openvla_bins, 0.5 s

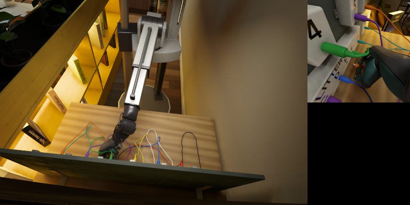R -234 303 804, 2 93 38, -99 -3 12, 0, tips 16 36 105, 19 57 104, 7 32 69, -7 28 63, -17 31 56. Base. Camera 899, 9 -58 -81

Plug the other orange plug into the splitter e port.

129 118 137 129 127 129 1 128 127 129 128 128 128 128 128 128 128 128 128 128 128 128 128 128 128
